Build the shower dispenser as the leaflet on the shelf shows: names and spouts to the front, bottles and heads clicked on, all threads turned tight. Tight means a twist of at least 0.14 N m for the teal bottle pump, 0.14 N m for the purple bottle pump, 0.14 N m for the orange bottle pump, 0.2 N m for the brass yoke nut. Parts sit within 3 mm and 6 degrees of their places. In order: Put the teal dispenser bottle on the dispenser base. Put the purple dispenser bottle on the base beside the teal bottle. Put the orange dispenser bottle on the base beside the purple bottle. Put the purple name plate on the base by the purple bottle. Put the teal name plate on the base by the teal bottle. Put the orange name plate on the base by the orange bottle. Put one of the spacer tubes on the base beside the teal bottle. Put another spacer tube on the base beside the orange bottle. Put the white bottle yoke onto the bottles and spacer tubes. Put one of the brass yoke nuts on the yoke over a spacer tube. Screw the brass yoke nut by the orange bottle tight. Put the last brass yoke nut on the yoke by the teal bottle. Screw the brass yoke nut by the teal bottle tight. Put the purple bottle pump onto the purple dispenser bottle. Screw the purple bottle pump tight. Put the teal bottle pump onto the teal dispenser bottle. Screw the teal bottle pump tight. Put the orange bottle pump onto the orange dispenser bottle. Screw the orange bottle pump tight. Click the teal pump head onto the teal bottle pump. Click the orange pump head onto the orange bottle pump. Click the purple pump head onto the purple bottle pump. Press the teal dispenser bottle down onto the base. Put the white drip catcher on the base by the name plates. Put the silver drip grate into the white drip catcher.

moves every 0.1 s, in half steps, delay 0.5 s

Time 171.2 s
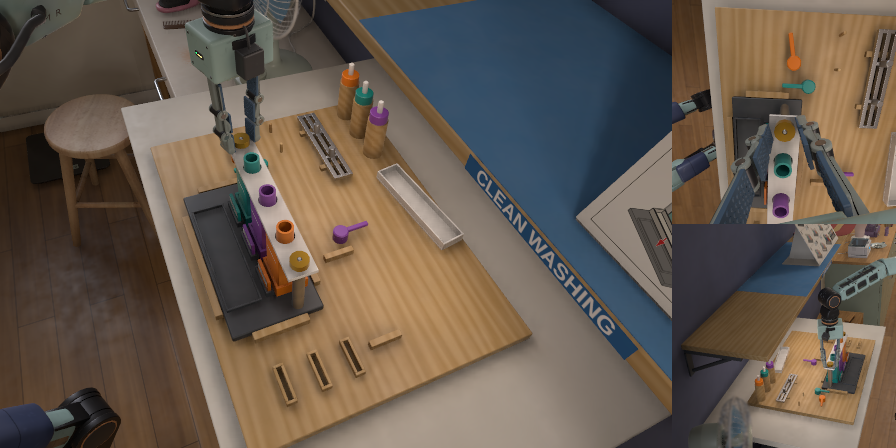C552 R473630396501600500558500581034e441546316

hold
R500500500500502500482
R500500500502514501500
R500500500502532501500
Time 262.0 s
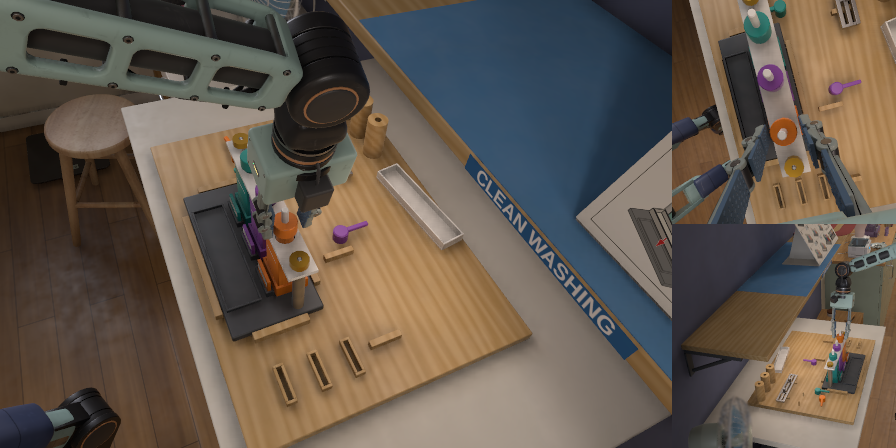C552 R493627351491598520591500541042e422532305

hold
hold
hold
hold
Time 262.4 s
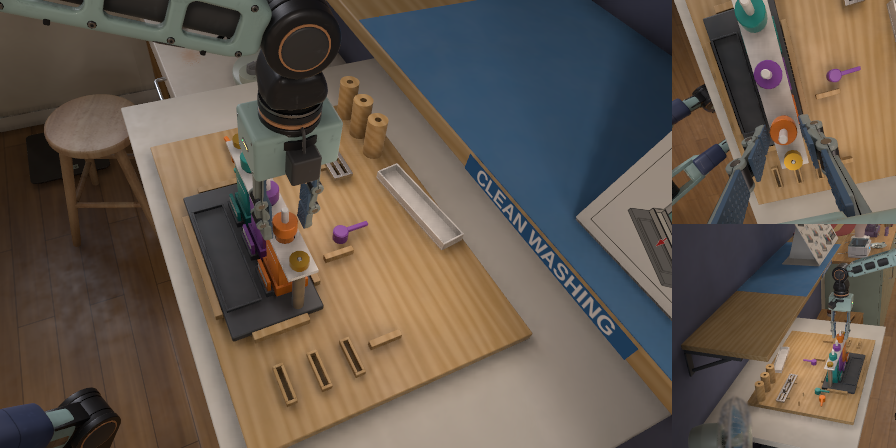C552 R493626352500600501591500542042e414535320

R500500500500480500500e496502509
R498500499500456500500e491506518
R497500501500424500500e489510528
R500500500500396500500e485516537
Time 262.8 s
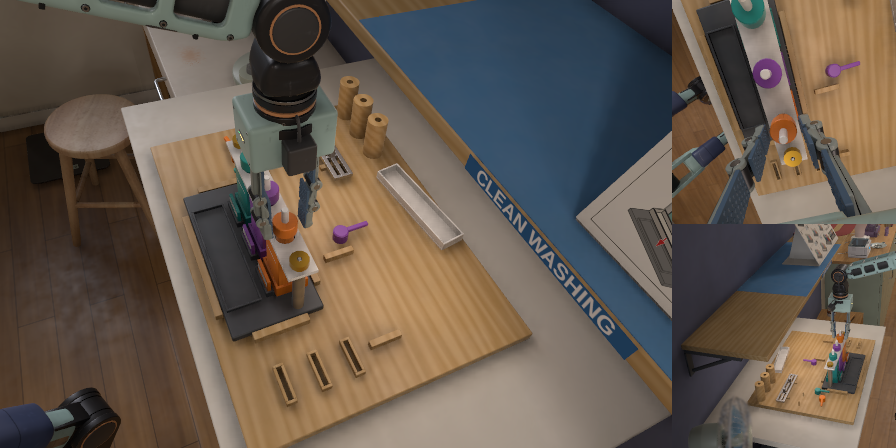C552 R493626352501600500591500541042e413535320

R502500501500384500500e484520543
R502500501500382500500e484520543
R500500500500382500500e486516533
R500500500498382499500e491510518
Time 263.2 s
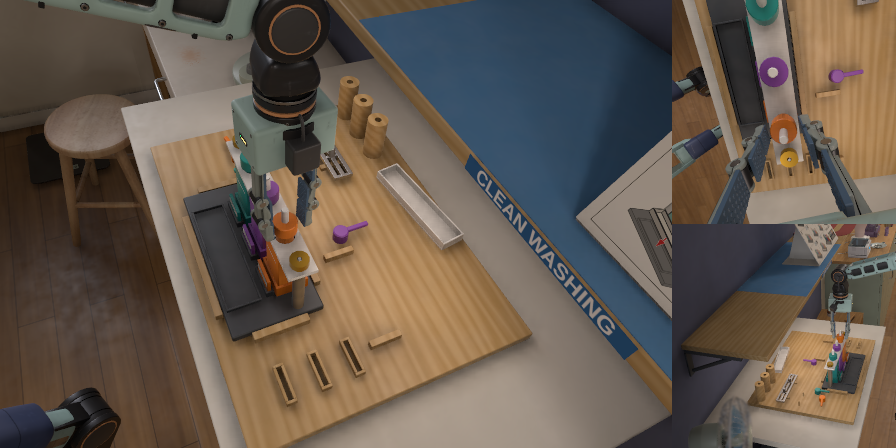C552 R493626351500600500573500568042e412536324

R500500500498382499500e499502502
R500500500500384500500e502498496
R501500498500384500500e501498498
R500500500500382500500e499500502
